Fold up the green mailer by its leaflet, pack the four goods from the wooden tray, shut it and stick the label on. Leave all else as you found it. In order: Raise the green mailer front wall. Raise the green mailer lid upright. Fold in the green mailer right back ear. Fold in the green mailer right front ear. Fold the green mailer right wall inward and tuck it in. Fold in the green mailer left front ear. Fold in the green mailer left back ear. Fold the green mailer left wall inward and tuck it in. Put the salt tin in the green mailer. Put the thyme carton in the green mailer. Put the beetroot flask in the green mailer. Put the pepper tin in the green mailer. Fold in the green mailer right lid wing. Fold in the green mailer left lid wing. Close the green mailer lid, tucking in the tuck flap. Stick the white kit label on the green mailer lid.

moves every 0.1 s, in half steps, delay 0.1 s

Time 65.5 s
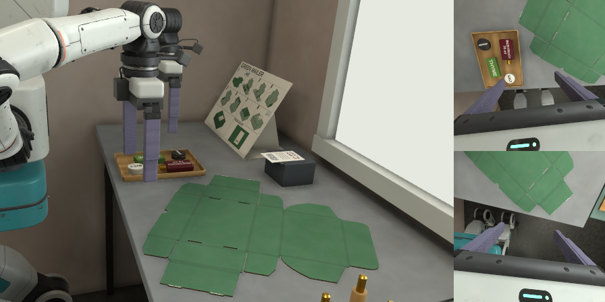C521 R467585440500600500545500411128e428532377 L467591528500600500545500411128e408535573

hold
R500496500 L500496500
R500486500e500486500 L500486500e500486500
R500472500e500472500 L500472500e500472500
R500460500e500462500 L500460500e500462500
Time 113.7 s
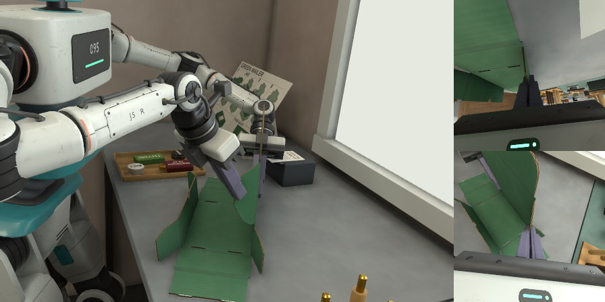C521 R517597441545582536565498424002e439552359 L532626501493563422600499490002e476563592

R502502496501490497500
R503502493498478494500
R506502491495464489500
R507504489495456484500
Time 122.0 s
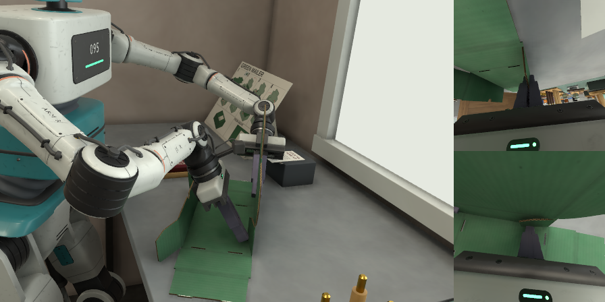C521 R523633459551586502494506400000e464569387 L532626501493563422600499490002e476563591

hold
R492500495
R472498485505498497500
R456494471511494495500
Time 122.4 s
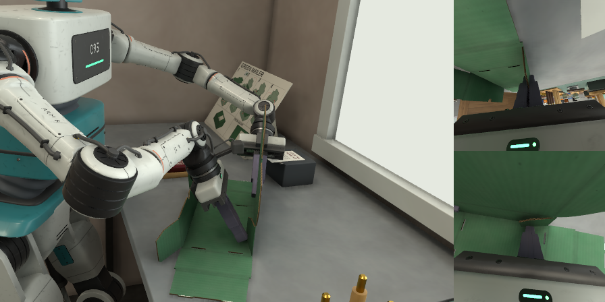C521 R520633458552586504495507400000e462570384 L532626501493562422600499490002e476563591

R456488459518488495500
R463478452525486498500
R466466450527486505500e414454412
R474460459523488509500e431450435
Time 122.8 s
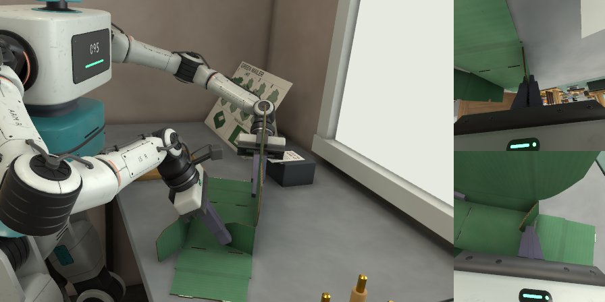C521 R512629450552583520503521402000e449567370 L532626501493563422600499490002e476563591

R488476481e465470467
R498496497504498502500
hold
R502502499
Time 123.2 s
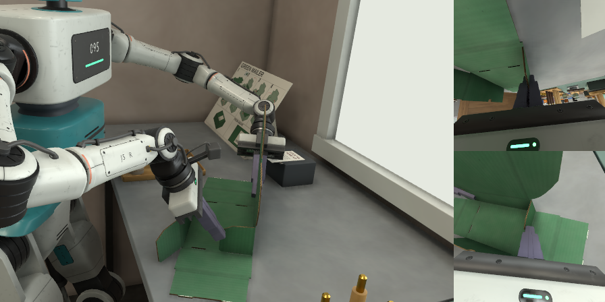C521 R509625446549583529507529405000e440561362 L532626501493563422600499490002e476563591

hold
R481480496503500512500
R448446488509500530500
R419432492513498539500
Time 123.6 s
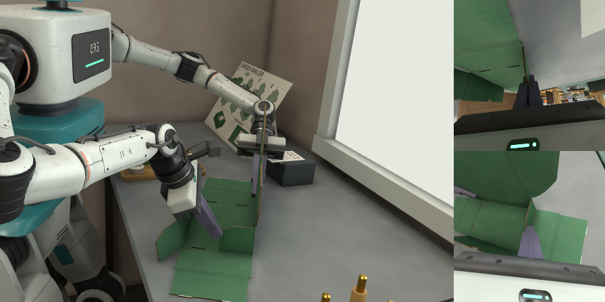C521 R506622445543585530505531405000e439559361 L532626501493563422600499490002e476563591

R401442501513496544500
R390468510514496545500
R389498515514498545500
R411540516514498545500
